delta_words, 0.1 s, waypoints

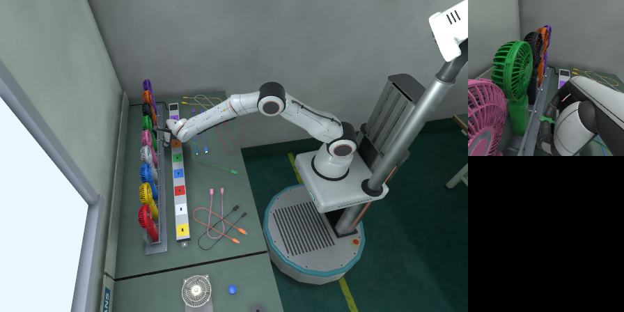R -374 1077 997, -48 88 0, -5 -3 100, 0, tips 24 54 154, 26 81 156, 9 64 89, -14 61 79, -31 59 72. Base. Camera 1137, -1 77 64, 100 1 0

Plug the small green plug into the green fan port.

R left 9 up 1 near 2t502513494i502487493m500499500r500500499l501499501
